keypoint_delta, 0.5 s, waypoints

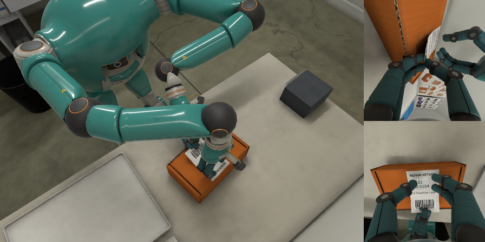R 61 688 265, 4 100 -3, -72 1 -70, 28, tips 0 -23 145, 12 22 147, -12 22 146. L 1 700 332, 32 50 -80, 38 -84 -38, 0, tips 0 7 144, 12 -4 146, -12 -5 146. Base. Camera 794, -4 86 51, 100 5 0

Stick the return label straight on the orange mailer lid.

R500522502504500502497499495t500500500i500500500 L500500500499499500499499500t500478487i500517490m500517492 B500500500
